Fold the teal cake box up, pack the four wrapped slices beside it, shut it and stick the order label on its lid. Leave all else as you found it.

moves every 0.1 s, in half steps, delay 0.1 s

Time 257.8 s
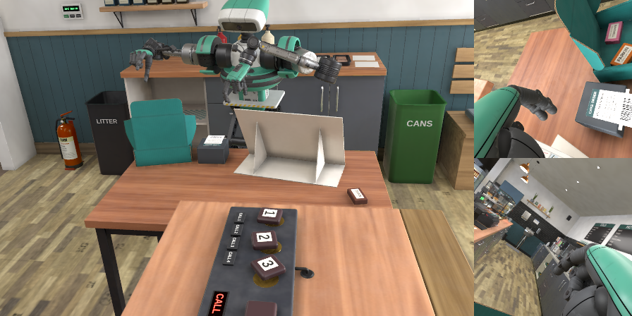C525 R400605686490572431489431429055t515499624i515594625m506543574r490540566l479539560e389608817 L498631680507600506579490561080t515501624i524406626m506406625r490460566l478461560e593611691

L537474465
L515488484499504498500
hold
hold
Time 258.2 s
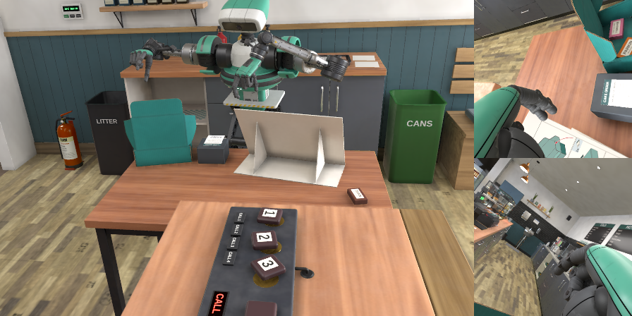C525 R400605686490572431489431429055t515499624i515594625m506543574r490540566l479539560e389608817 L507626673508600506583490555080t515501624i524406626m506406625r490460566l478461560e599611694

hold
B500503498
B499510492
B498522482
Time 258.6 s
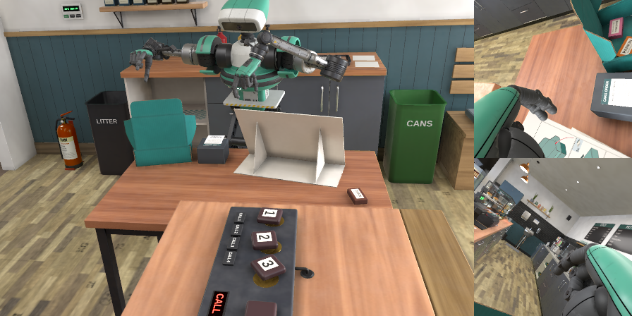C525 R400605686490572431489431429055t515499624i515594625m506543574r490540566l479539560e389608817 L506626673508600505583490555080t515501624i524406626m506406625r490460566l478461560e599611694

B497533473
B496542466
B496548461
B496553457
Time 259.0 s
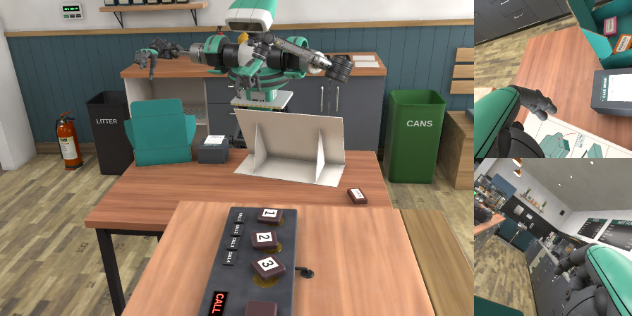C525 R405605692485572432484431430055t515499624i515594625m506543574r490540566l479539560e404608823 L510626670509599505587490549080t515501624i524406626m506406625r490460566l478461560e604611685

B496554456
B496552457
B497548461
B497542466
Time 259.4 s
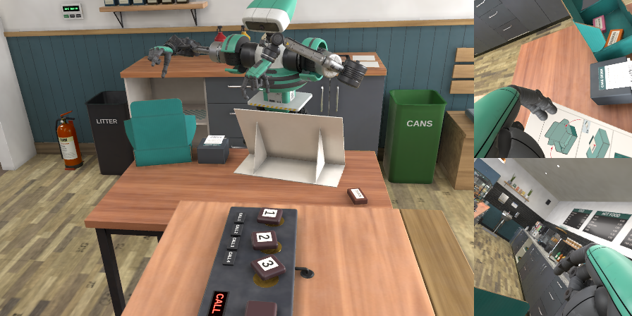C525 R416605700476572435475431432055t515499624i515594625m506543574r490540566l479539560e431608831 L518626665509600504592490537080t515501624i524406626m506406625r490460566l478461560e612611668

B497533473
B498522481
B499511491
hold
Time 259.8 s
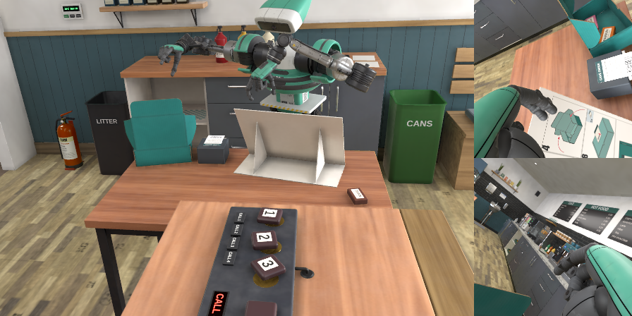C525 R424605704471572437470431435055t515499624i515594625m506543574r490540566l479539560e449608834 L522626661509600503595490530080t515501624i524406626m506406625r490460566l478461560e616611656

L495498503500500500500
hold
hold
L504500498
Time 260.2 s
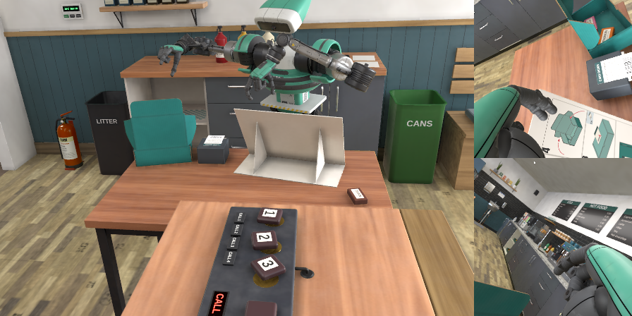C525 R423605705471572437469431435055t515499624i515594625m506543574r490540566l479539560e450608834 L521626662509600503595490529080t515501624i524406626m506406625r490460566l478461560e617611656

hold
hold
hold
L513498476500502500500
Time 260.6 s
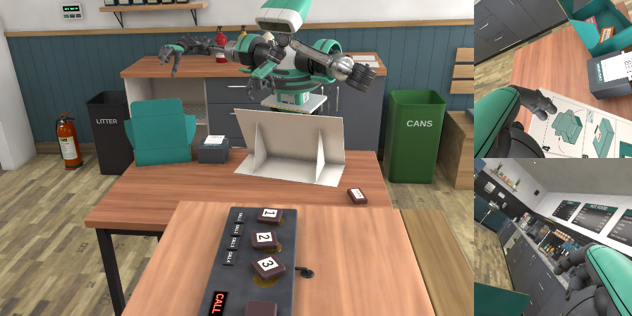C525 R424605705471572437469431435055t515499624i515594625m506543574r490540566l479539560e450608834 L522626661509600503595490529080t515501624i524406626m506406625r490460566l478461560e617611656

L531494448500504500500
L546492424499506503500
L553492410499508503500
L556496406499508503500
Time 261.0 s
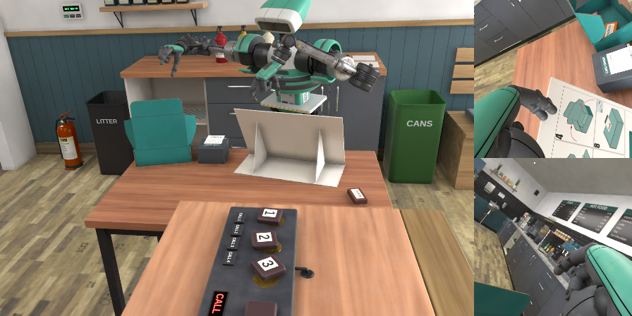C525 R424605705471572437469431435055t515499624i515594625m506543574r490540566l479539560e450608834 L527625652509600502596491527080t515501624i524406626m506406625r490460566l478461560e622612657

L557498408499508503500
L559504409500506500500
L562508410500506500500e527498512
L565516411498506501500
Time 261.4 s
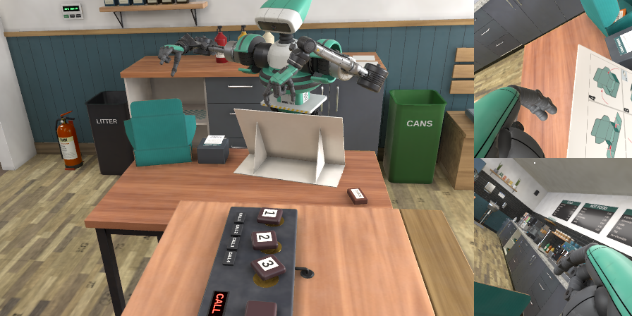C525 R424605705471572437469431435055t515499624i515594625m506543574r490540566l479539560e450608834 L540625632507600502597492521080t515501624i524406626m506406625r490460566l478461560e630613660

L566522415499508503500
L568530418499508503500
L568534423498506501500
L570542428498504501500
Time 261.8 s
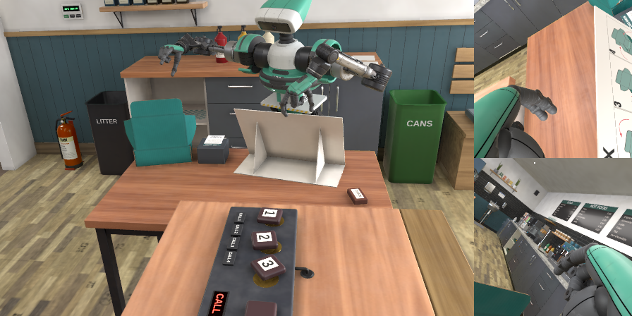C525 R424605705471572437469431435055t515499624i515594625m506543574r490540566l479539560e450608834 L554629614506600502599494516080t515501624i524406626m506406625r490460566l478461560e634614662

L571548434499504503500
L571556439499504503500
L573562442499504503500
L572568451
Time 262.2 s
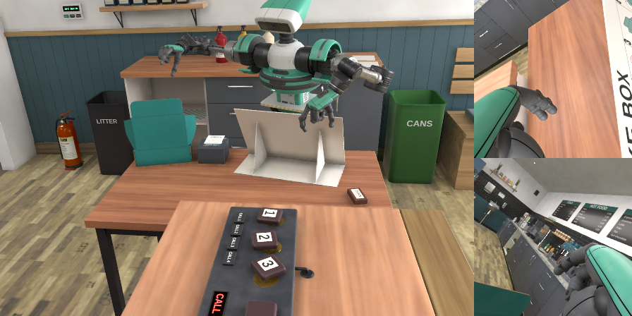C525 R424605705471572437469431435055t515499624i515594625m506543574r490540566l479539560e450608834 L569640600504600501599496513080t515501624i524406626m506406625r490460566l478461560e637616664

L571572459498502501500
L568576466497502503500e515506509
L567580469
L568582475499500503500
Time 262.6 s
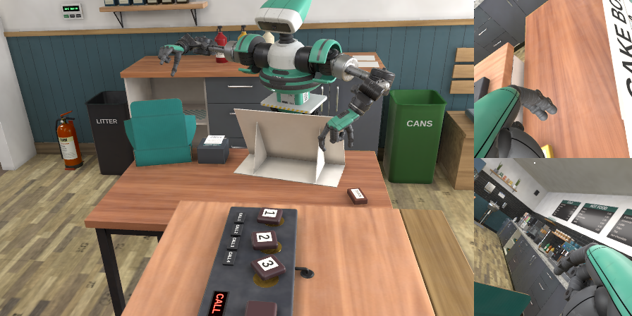C525 R424605705471572437469431435055t515499624i515594625m506543574r490540566l479539560e450608834 L585655591502600501599498511080t515501624i524406626m506406625r490460566l478461560e639619665

L562584482
L554574484498500501500
L541558488
L523530494
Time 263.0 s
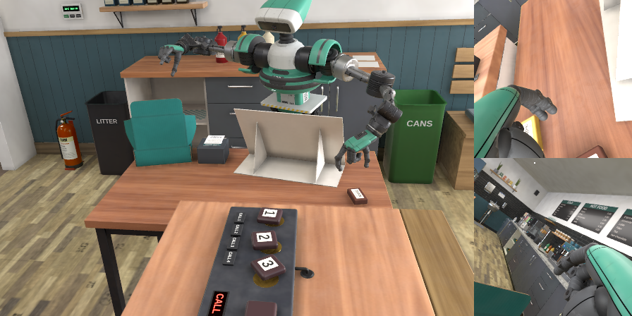C525 R424605705471572437469431435055t515499624i515594625m506543574r490540566l479539560e450608834 L598672586500600500599500510080t515501624i524406626m506406625r490460566l478461560e639622666

L508510498500500500500
hold
hold
L500526496500502500500t500497500i500502500m500503500
